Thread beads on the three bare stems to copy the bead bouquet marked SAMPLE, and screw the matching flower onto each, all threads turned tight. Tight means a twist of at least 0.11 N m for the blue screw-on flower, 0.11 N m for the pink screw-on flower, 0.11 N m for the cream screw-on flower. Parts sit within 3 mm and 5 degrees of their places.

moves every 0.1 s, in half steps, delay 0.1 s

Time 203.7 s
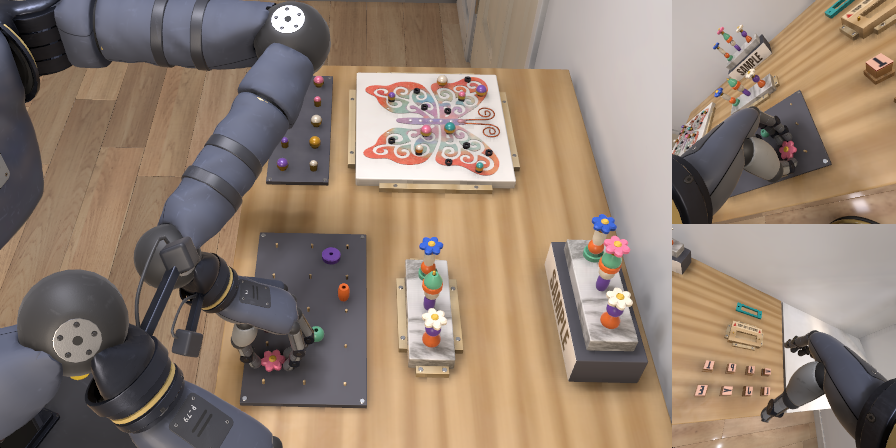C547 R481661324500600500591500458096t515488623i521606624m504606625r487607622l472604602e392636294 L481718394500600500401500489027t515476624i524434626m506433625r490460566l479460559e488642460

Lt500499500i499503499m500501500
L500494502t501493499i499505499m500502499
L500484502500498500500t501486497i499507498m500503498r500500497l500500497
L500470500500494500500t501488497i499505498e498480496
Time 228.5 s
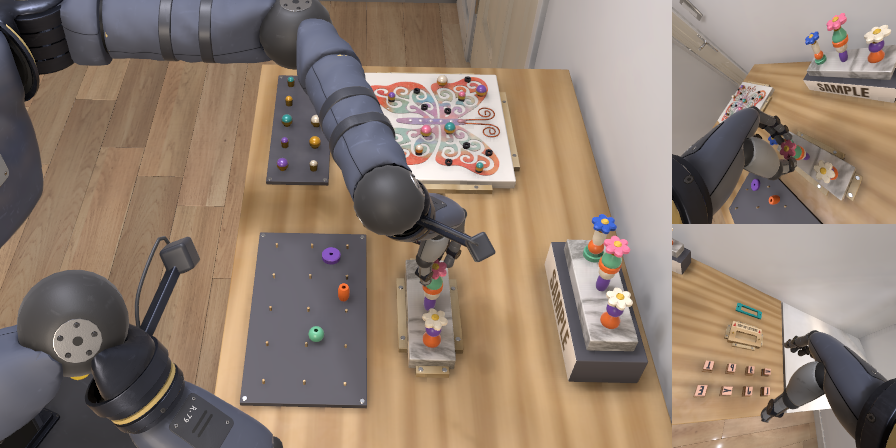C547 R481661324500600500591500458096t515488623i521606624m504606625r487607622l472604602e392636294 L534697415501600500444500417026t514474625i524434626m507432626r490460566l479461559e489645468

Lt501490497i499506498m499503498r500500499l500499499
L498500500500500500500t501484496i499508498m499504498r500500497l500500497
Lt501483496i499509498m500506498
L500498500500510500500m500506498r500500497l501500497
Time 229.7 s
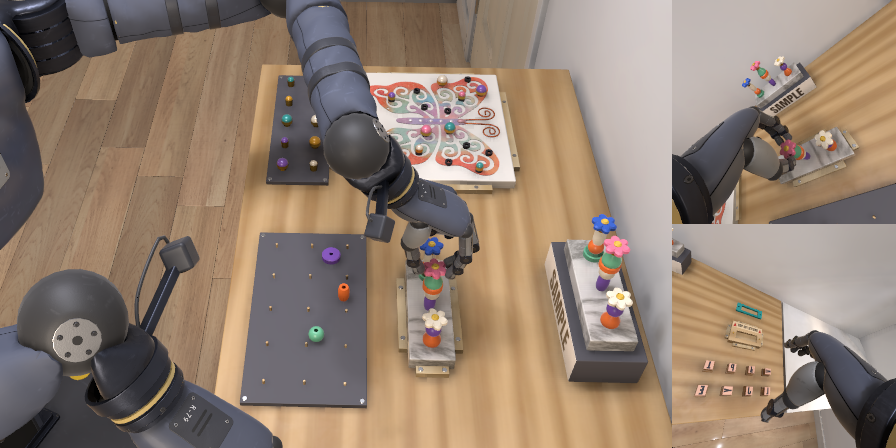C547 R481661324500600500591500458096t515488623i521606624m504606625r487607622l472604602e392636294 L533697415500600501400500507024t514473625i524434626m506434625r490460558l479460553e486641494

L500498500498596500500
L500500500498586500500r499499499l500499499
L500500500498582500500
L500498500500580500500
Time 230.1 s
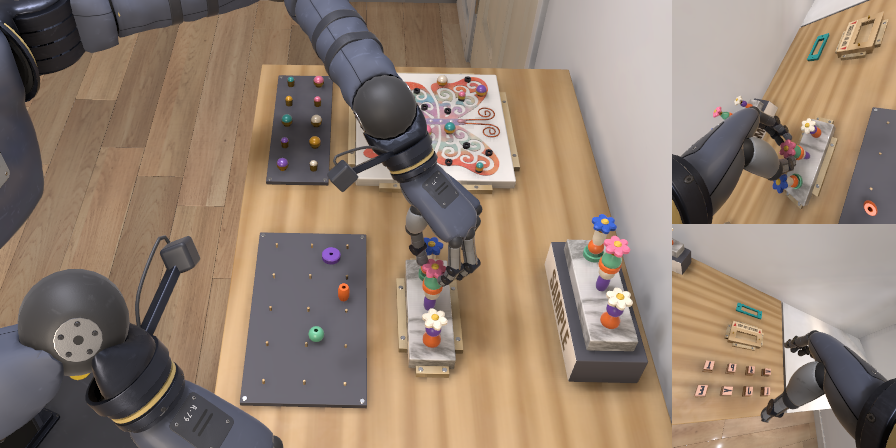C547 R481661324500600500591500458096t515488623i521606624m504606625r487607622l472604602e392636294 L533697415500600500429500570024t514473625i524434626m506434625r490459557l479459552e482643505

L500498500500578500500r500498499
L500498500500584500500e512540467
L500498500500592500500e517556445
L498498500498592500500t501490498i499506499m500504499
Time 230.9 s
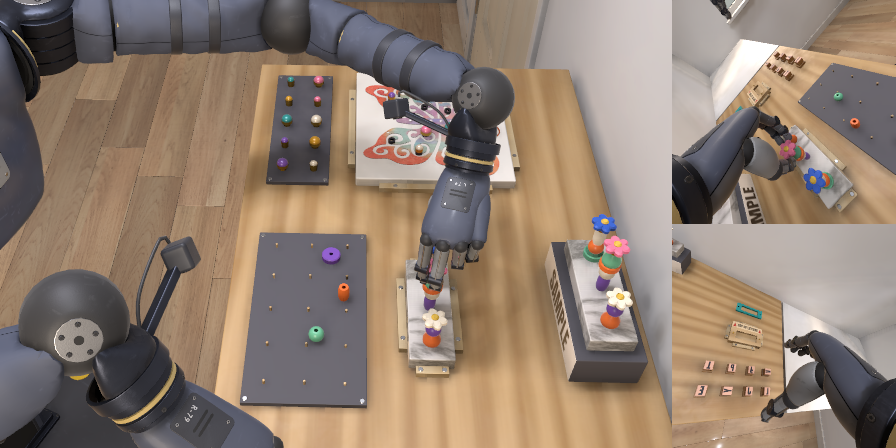C547 R481662324500600500591500458096t515488623i521606624m504606625r487607622l472604602e392636294 L533697415500600499534501594026t514475625i524434626m506434625r490458556l478458551e487654489

L500500502500422500500t501504500i500494500m500494500r500500501l500500501
L500500502500410500500t501504499m500497500r500502503l500501504
L498500500500410498500t501502499r500501506l500501503e481476557
L498498498498412498500l501502505
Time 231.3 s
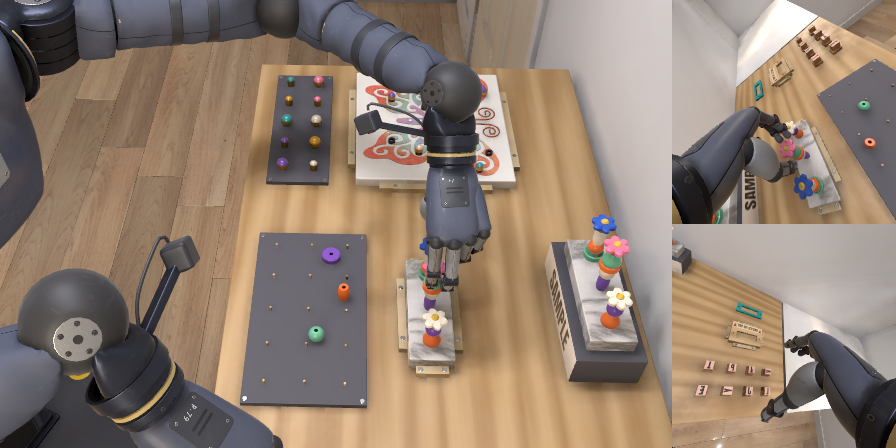C547 R481661324500600500591500458096t515488623i521606624m504606625r487607622l472604602e392636294 L534697415499600501486499599036t514479625i524428626m506428625r490459557l478459552e484653500

L498498498498414500500r500500503l500500503
L500500500498414500500r500500502l500500503e500500500
L502500500500414500500i500501499r500500502l500500502
L500500500500406500500r500500502
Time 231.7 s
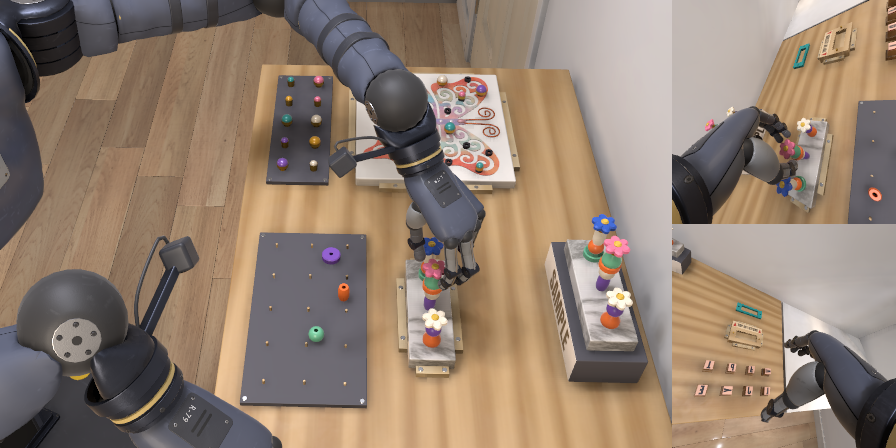C547 R481661324500600500591500458096t515488623i521606624m504606625r487607622l472604602e392636294 L533697415500600500430500572036t515479624i524427626m506428625r490460562l478460557e482649505

L500500498500396500500r500500502e521494447
L500500498500388500500r500500502l501500501
L502498498502384500500r500500502
L500500500502384500500
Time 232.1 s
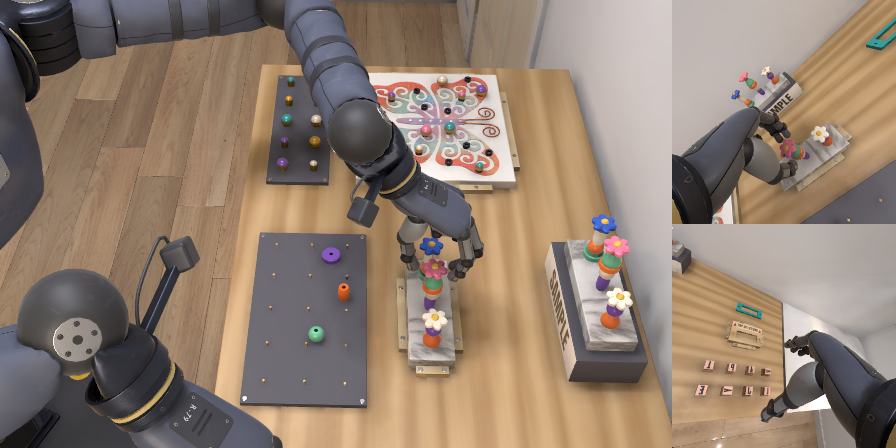C547 R481661324500600500591500458096t515488623i521606624m504606625r487607622l472604602e392636294 L533697415500600499400500507036t515479624i524428625m506428625r490460565l478460558e486649495

L500500500502386502500l500501501e517502393
L498502500502396502500t500496500i500504500m500505500e511480401
L498500500502416502500e506464420
L498498500502446502500m500505500e502470448
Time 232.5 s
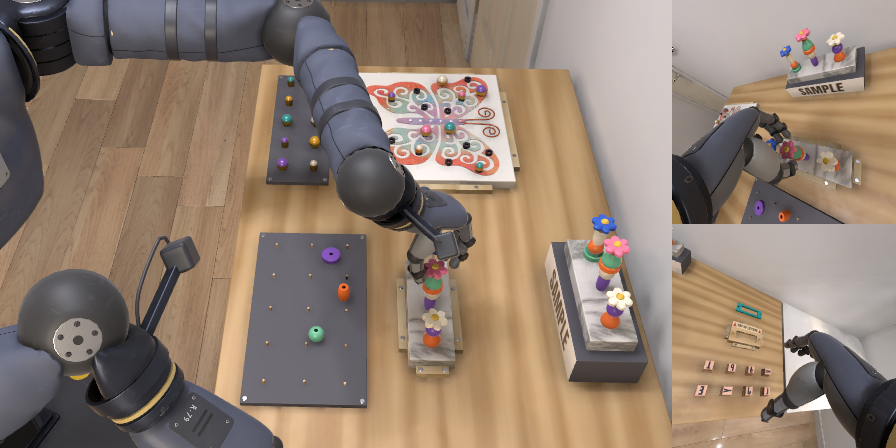C547 R481661324500600500591500458096t515488623i521606624m504606625r487607622l472604602e392636294 L534697415500600499426500432035t515479624i524429625m506429625r490460566l479461560e489649475

L498498500502476502500t500497500i500504500m500505500
Lt500497500m500505500
L498502502500498500500i500504501m501500500
L500500500500500500500i499500500m500501499
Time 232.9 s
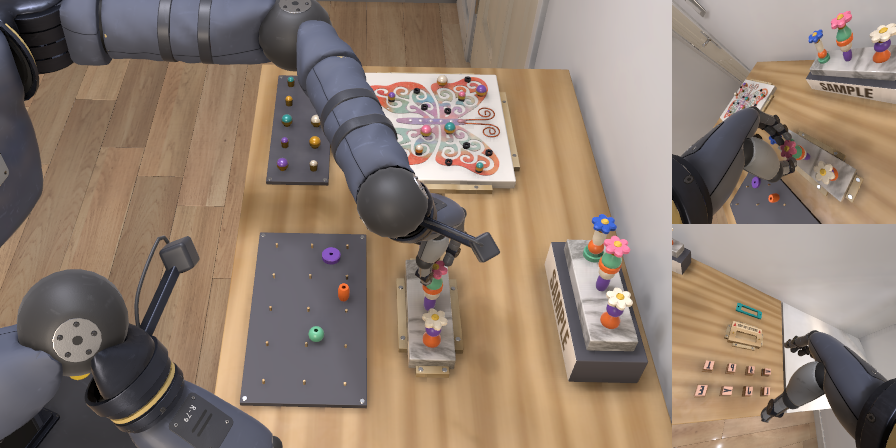C547 R481661324500600500591500458096t515488623i521606624m504606625r487607622l472604602e392636294 L533697415500600500445500416026t515475624i524433625m506434626r490460566l479461560e489645468

Re500502500 L500500500500516500500t501492498i499502499m500504498r500500498l500499498e501484512
L500500500500544500500t501489497i499504498m499507497r500500497l501500497e500468536
L500500500500574500500t501492498i500504499m500505498
L500500500500596500500t500491498i500505499m500506498r500500497l501499497
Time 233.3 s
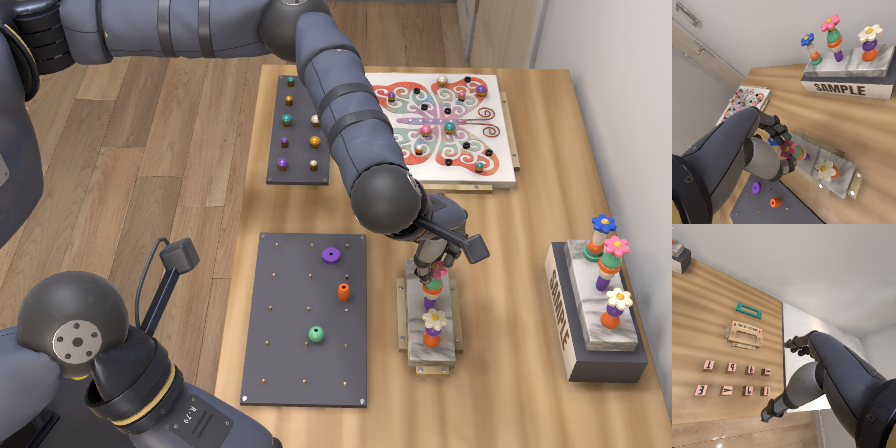C547 R481662324500600500591500458096t515488623i521606624m504606625r487607622l472604602e392636294 L533697415500600500434500425024t515473624i523434625m506434625r490460564l479461558e489642471

L500500500500608500500r500500497l501500497
L500500500498612500500t500490498
L498500500498612502500t500489497m500507498r500500497l500500498
L498500500500612500500t501487497i499506499l500500498e474502581
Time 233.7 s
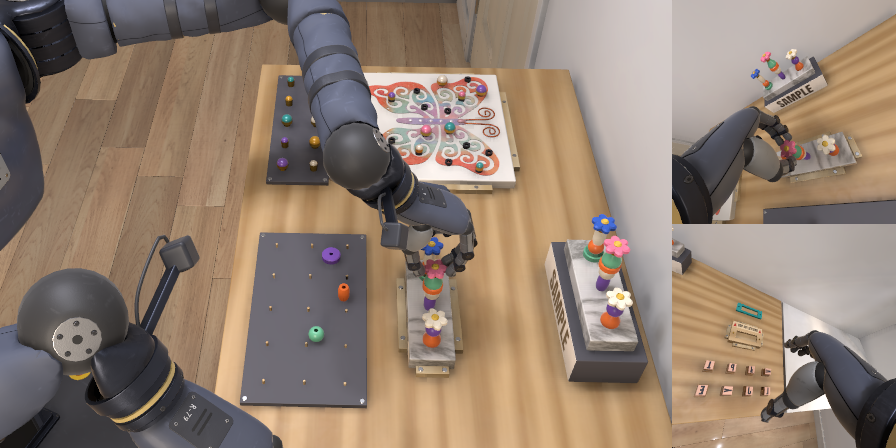C547 R481661324500600500591500458096t515488623i521606624m504606625r487607622l472604602e392637294 L534697415500600500400500490024t515473624i524434625m506435625r490460561l479461555e487641490

L498500500500604500500m500508498r500499497l500500498
L498498500498592500500i499507498l500499498
L500500500498584502500
L500500500498582500500r499499498
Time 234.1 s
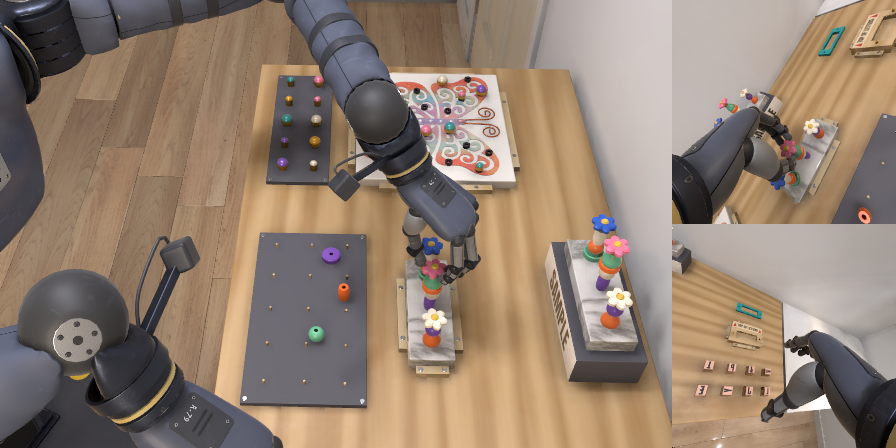C547 R481661324500600500591500458096t515488623i521606624m504606625r487607622l472604602e392637294 L533697415500600501421500561023t515473624i524434625m506435626r491459558l479460552e483642504

L500500500498580500500
L500500500500578500500r499499499l500499499
L500500500500584500500e516542459
L498500500500594500500e519556439
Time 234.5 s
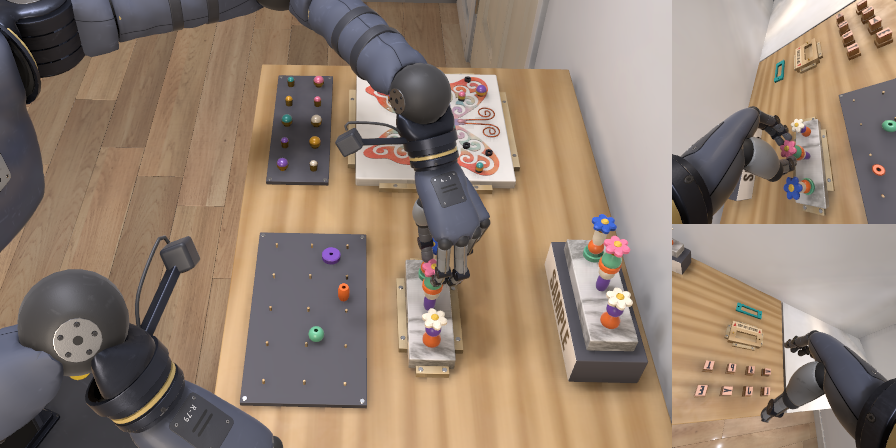C547 R481661324500600500591500458096t515488623i521606624m504606625r487607622l472604602e392637294 L534697415500600500468500595023t515473624i524434625m506435626r490458556l479459551e483646503

L498500500500590500500t500493498i499503499m500504498
L498500500500576500500t500499500i500501500m500501500
L498498500500542500500t500501500i500499500m500498500
L498500500500488500500t499502500i500497500m500497500
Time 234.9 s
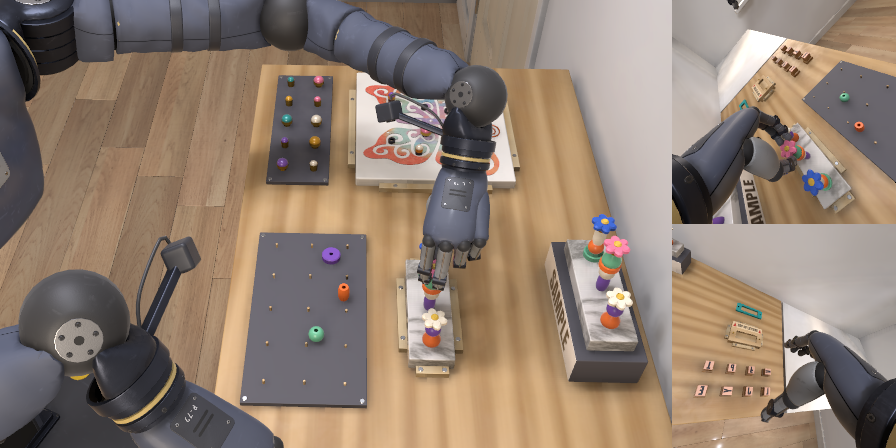C547 R481662324500600500591500458096t515488623i521606624m504606625r487607622l472604602e392636294 L534697415500600500529500596024t516474624i524434625m506435625r490458556l478458551e486654490

L498500502502444500500t499503500i500496500m500496500
L498500504500420500500t499503500i500496500m500496500
L500498502500410500500t500502500i500497500e477482569
L500500498500410500500m500496500r500502502l501502502
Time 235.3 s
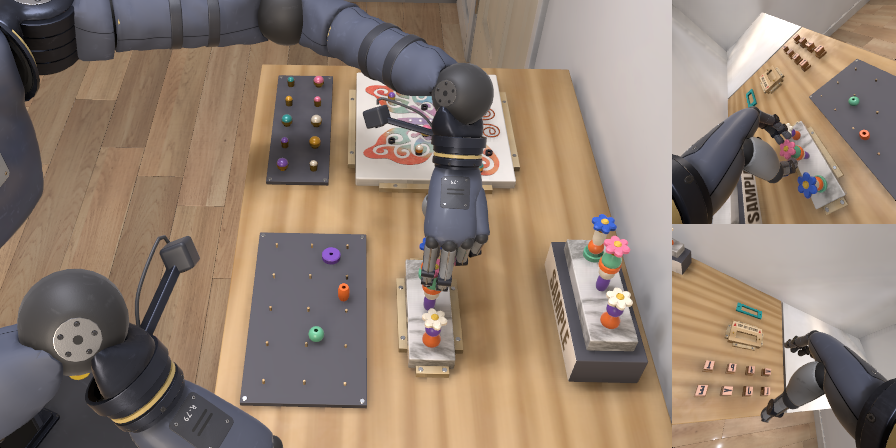C547 R481661324500600500591500458096t515488623i521606624m504606625r487607622l472604602e392636294 L533697415500600501500499600032t515477624i524430625m506431626r490458556l478458551e484654497

L500498498498414500500r501503503l501502503
L498500498498416498500i500499500m500498500r500501506l500502505
L500498500500414498500r500500504
L500500500500412500500r500500503
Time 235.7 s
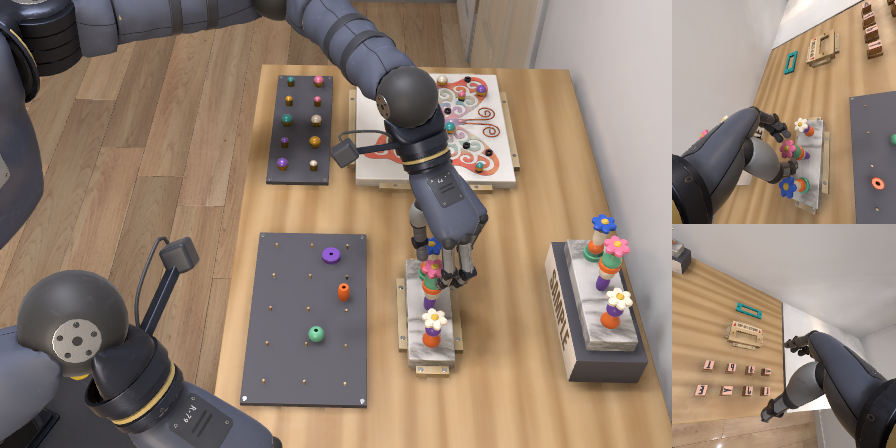C547 R481661324500600500591500458096t515488623i521606624m504606625r487607622l472604602e392636294 L533697415500600500441500580035t515478624i524429625m506427626r490461560l479461554e482650505

L500498498500404500500r500500502l501500502
L500500498500396500500r500500502
L502500498500390500500r500500502l501500502
L502500500502390500500r500500502l500500502
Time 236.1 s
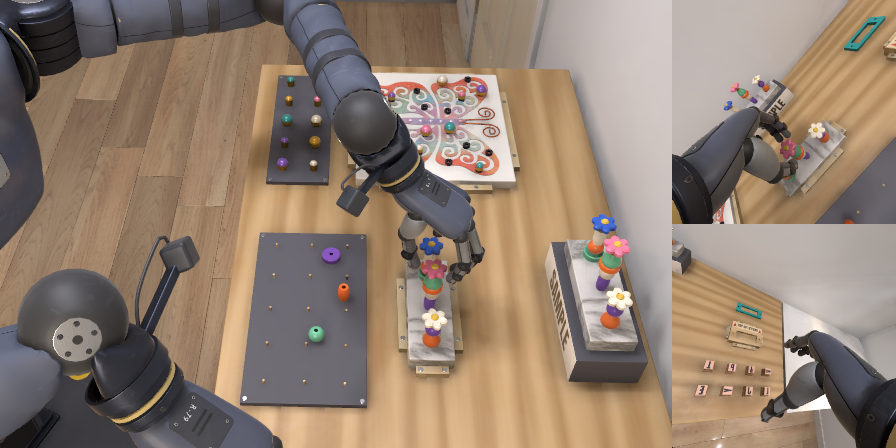C547 R481661324500600500591500458096t515488623i521606624m504606625r487607622l472604602e392636294 L533697415500600500403500524036t516478624i524428625m506427626r490460563l479461557e484649499

L500500500502390502500r500500502
L498500500502394502500t499496500i500503500m500505499e515504401
L498500500502410502500i500504500m500506499l500500501e510488415
L498500500502430502500t500496500i500504500m500505500e505476436
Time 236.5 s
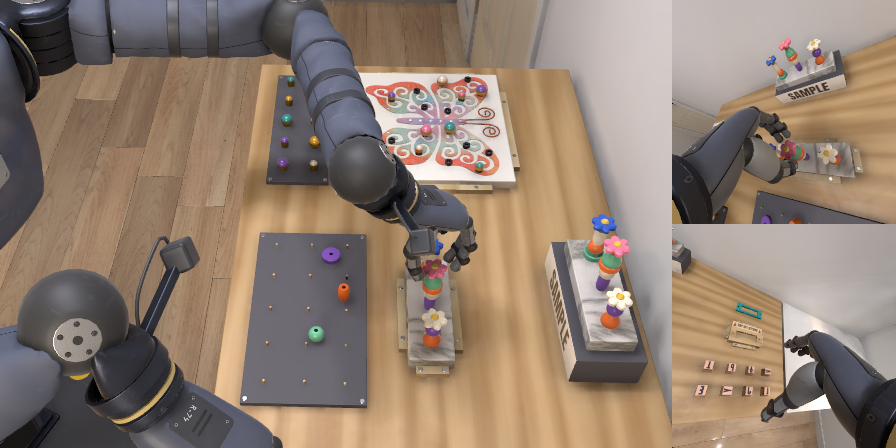C547 R481661324500600500591500458096t515488623i521606624m504606625r487607622l472604602e392636294 L534697415500600499415500448034t515478624i524428625m506428625r490460566l479461559e488651480

L498500500502460500500t500496500i500504500m500504500
L498498500502486500500t500501500i500504500m500504500
Li500504500m500501500
Lt500497500i499500500m500501500
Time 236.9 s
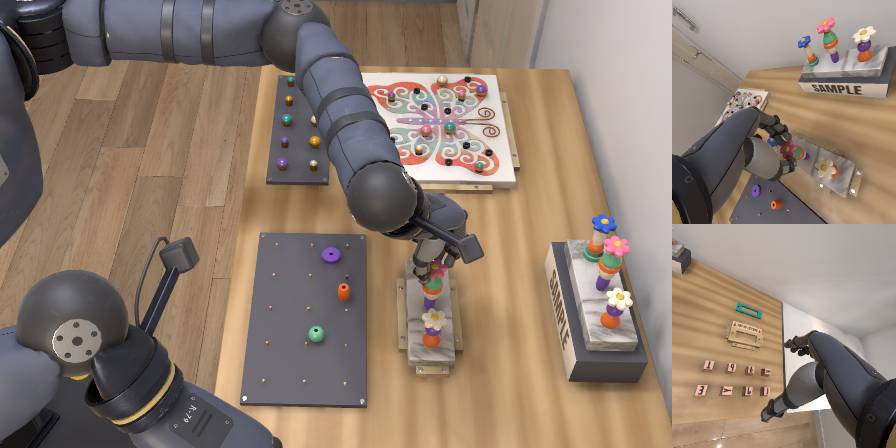C547 R481661324500600500591500458096t515488623i521606624m504606625r487607622l472604602e392636294 L533697415501600500436500423026t515474624i524433625m506433625r490460566l478461560e489648471

L500500500500506500500t501490498i499502499m500503498r500499498l501500498e500492506
L500500500500538500500t501485496i499505498m500506497r500500497e502470532
L500500502500572500500t501490498m500505498l501500497
L498500502500590502500t500489498m500506499r500500497l501500497
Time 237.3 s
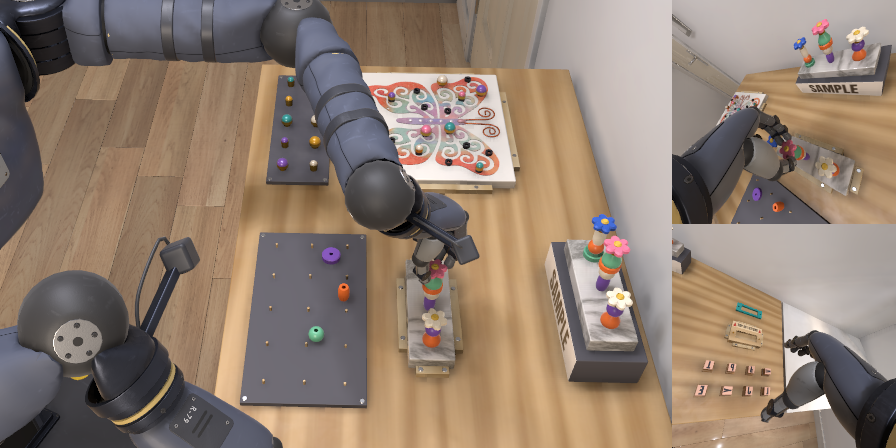C547 R481662324500600500591500458096t515488623i521606624m504606625r487607622l472604602e392636294 L534697415500600500428501431024t515473624i523434625m506434625r490460564l479461558e489646474

L500500502500592502500i499506499r500500497
L500500500498592500500t498487497i499507499m500506498r500500497l501500498
L500500498498594500500t498486496r500500497l500500498
L500500500498594500500t497485495i499508498m500507497l500500498
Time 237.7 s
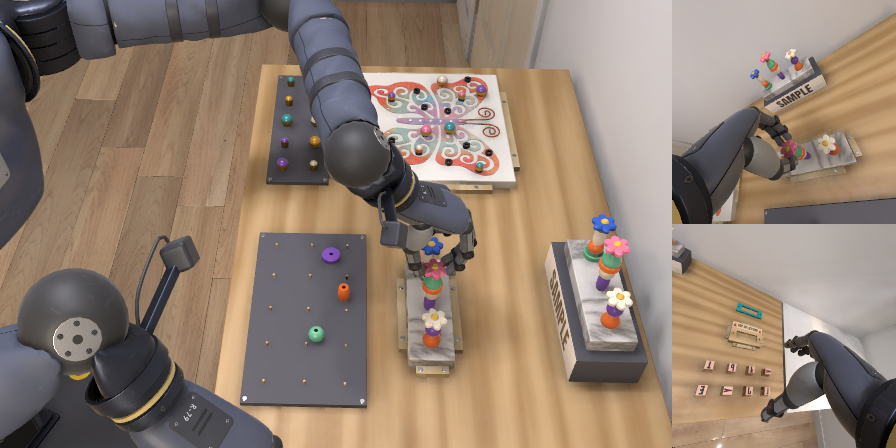C547 R481661324500600500591500458096t515488623i521606624m504606625r487607622l472604602e392636294 L533697415500600500401500489024t517473625i523434625m506435625r490460561l480461555e487644491

L500500500500594500500r500499497l500500498e479500561
L498500498500592500500l500499498
L498500498498588500500
L498500500498578500500t495486496r499499499
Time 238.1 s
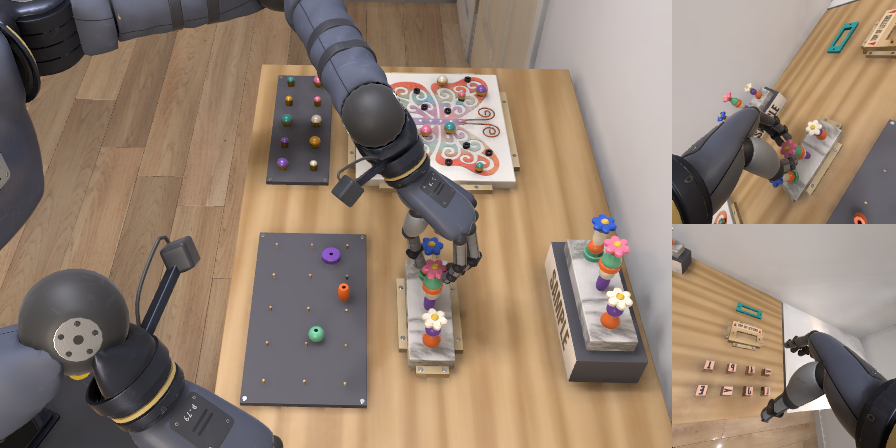C547 R481661324500600500591500458096t515488623i521606624m504606625r487607622l472604602e392636294 L534697415500600501416499554023t518472624i523434625m506435625r491460558l479461553e483645503

L500500500498566500500
L500500498500550500500t494486496r500499499l500499499
L498500498500536500500
L500500502500520498500t493485496i500507498m500506498r500499499l500499499
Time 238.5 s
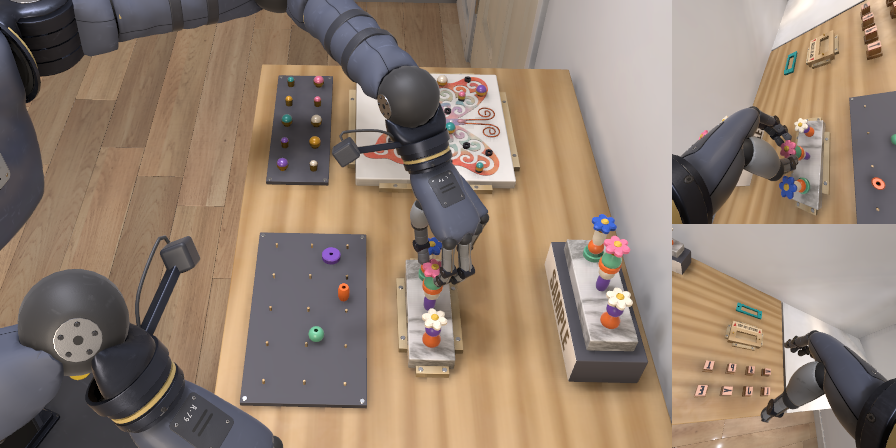C547 R481661324500600500591500458096t515488623i521606624m504606625r487607622l472604602e392636294 L533697415500600500450500587023t518473624i523434625m506435625r490459557l479460552e482647505

L500500502500508500500e500494500
Lt491485496r499498499l500499500
L500500500500502500500
hold
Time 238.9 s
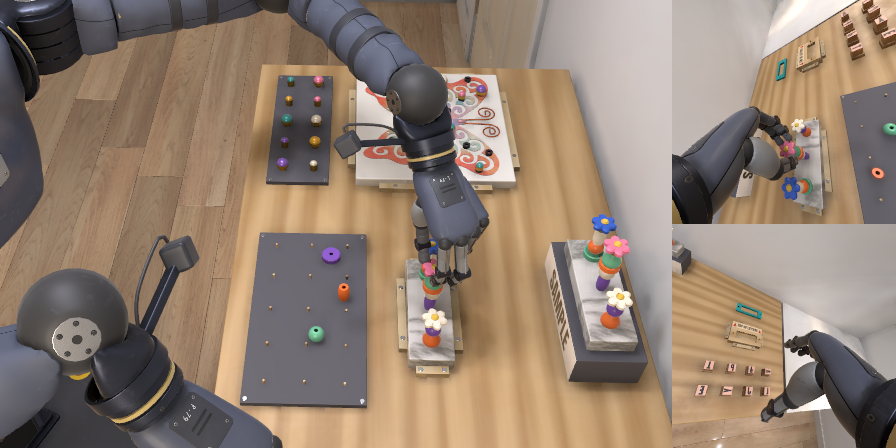C547 R481661324500600500591500458096t515488623i521606624m504606625r487607622l472604602e392636294 L533697415500600500458500591022t518472624i524435625m505435625r490458556l478459551e482647504

Lt494489497i499504499m501506498
L502500500500498500500t497496499i500502500m500502500
L500500500500496500500t500501500i500499500m500499500r500501500
Lt500502500i500498500m500498500
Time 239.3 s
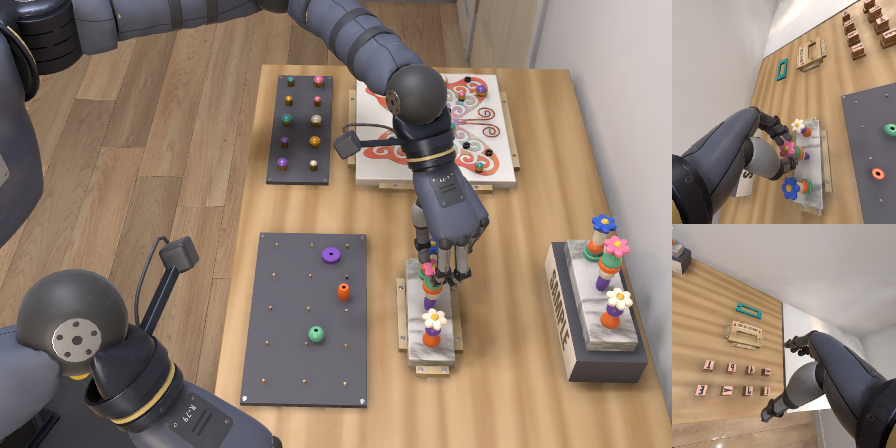C547 R481661324500600500591500458096t515488623i521606624m504606625r487607622l472604602e392636294 L533697415500600500457500590024t519473625i524435625m505434625r490457556l478458551e482647504

Lt499503500i500497500m500497500
L500500502500500500500t499504500i500496500m500496500
Lt498505500i500495500m500494500r500501502l501502502
L500500500t498504500i500495500m501496500r500502506l500501503
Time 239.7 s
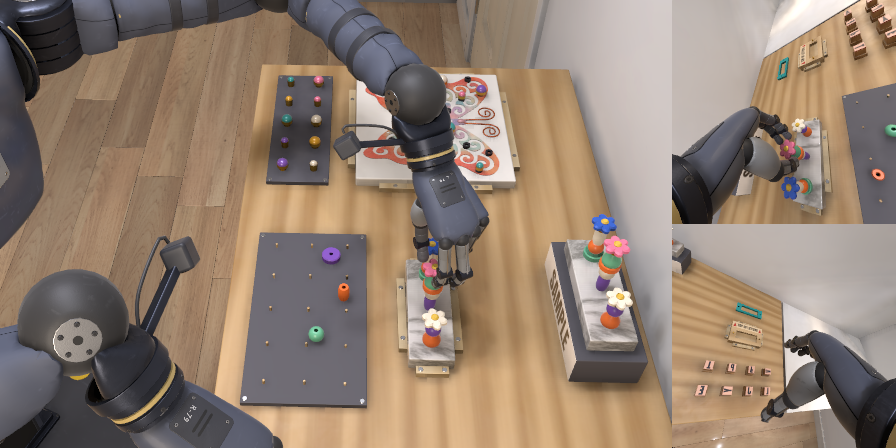C547 R481661324500600500591500458096t515488623i521606624m504606625r487607622l472604602e392636294 L533697415500600500456500590031t518477625i524431625m505430625r490458556l478458551e482647505

L500498498t498502500r500501505l500501504
L500484500t498501500l500501503
L500466500r500500502l501502504
L494446502500496500500r500500502
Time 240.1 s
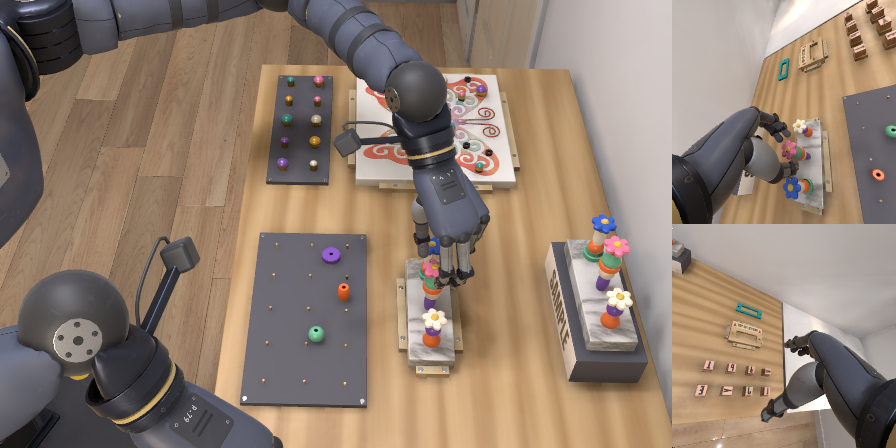C547 R481661324500600500591500458096t515488623i521606624m504606625r487607622l472604602e392636294 L534695415500600500456500590038t516480625i524427625m506427625r490459561l478460555e482647505

L484432507500492500500t499503500i499497500m500497500r500500502l501501504
L461432518500486500500t500511500i499489500m500488500r500500502l500500502
L437440529500482500500t500515500i500484500m500484500r500500502
L422452536500482500500t500513500r500500502
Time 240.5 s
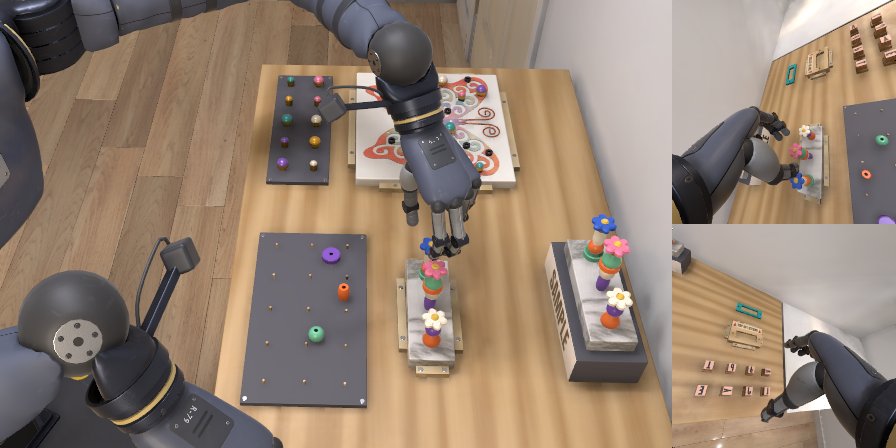C547 R481662324500600500591500458096t515488623i521606624m504606625r487607622l472604602e392636294 L528682417500600500450501586050t515486625i523420625m506420626r490459564l478461559e481642508

L416462538500482502500e465480554
L424476534502484502500e466486550
L439486529502486502500e474492535
L457494520500490502500e481496523
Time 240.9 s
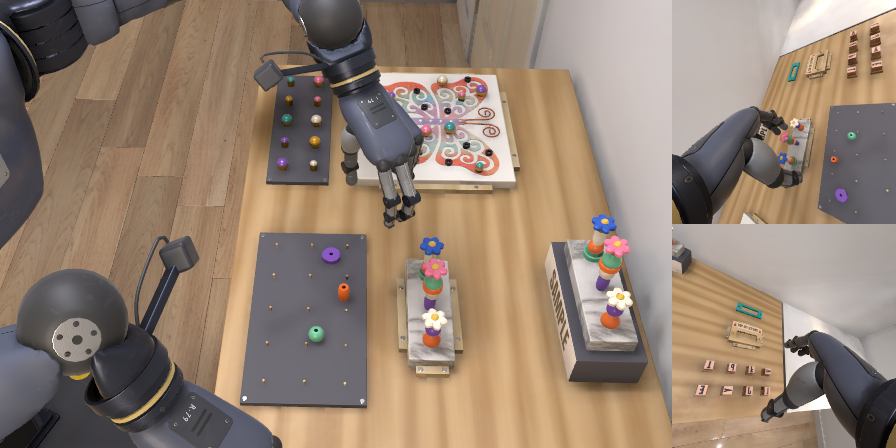C547 R481661324500600500591500458096t515488623i521606624m504606625r487607622l472604602e392636294 L512674425501600500439501579070t515496625i524411625m506411625r490459565l478461559e474638520

L471496513500494502500
L484498507
hold
hold
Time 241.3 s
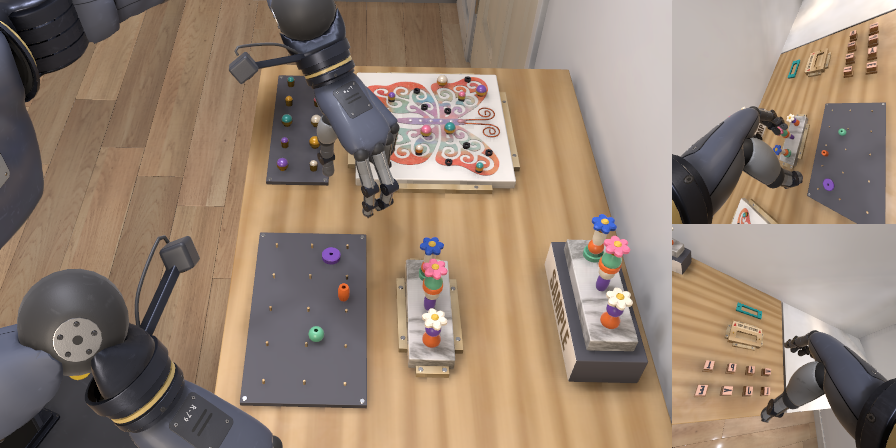C547 R481661324500600500591500458096t515488623i521606624m504606625r487607622l472604602e392636294 L506674428500600500436500577070t515496625i524411625m506411625r490459565l478461559e470638524

L500500500500500500500
L500500500
hold
hold
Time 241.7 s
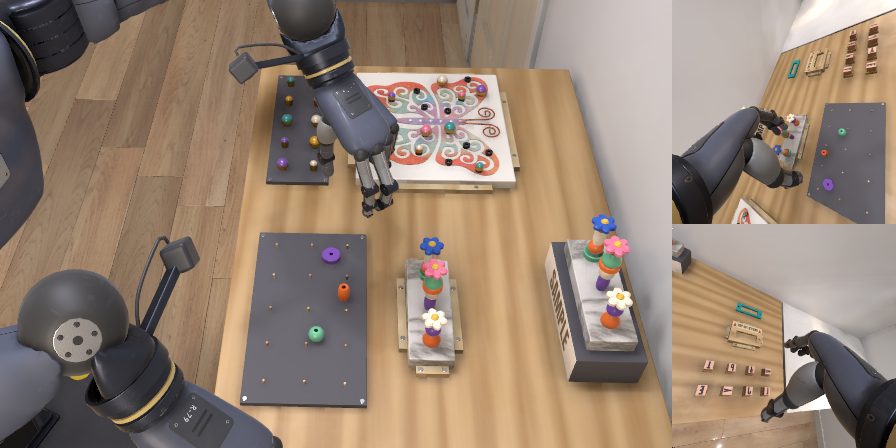C547 R481661324500600500591500458096t515488623i521606624m504606625r487607622l472604602e392636294 L506674428500600500436500577070t515496625i524411625m506411625r490459565l478461559e470638524

hold
hold
hold
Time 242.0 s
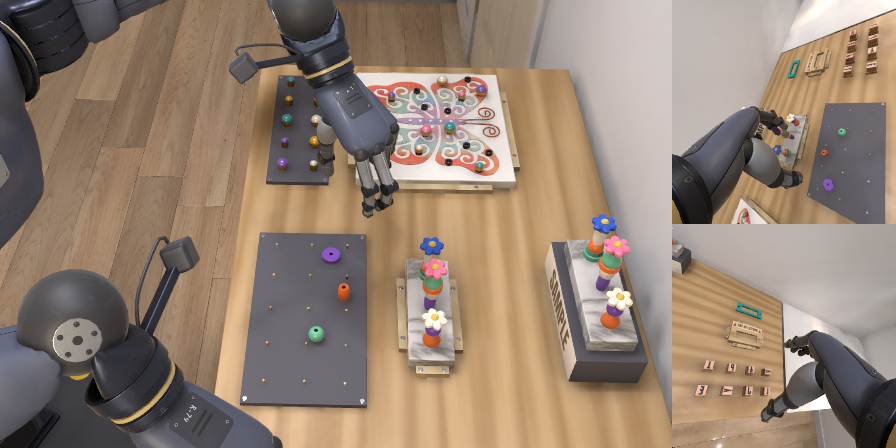C547 R481661324500600500591500458096t515488623i521606624m504606625r487607622l472604602e392636294 L506674428500600500436500577070t515496625i524411625m506411625r490459565l478461559e470638524

hold
L500500500
done
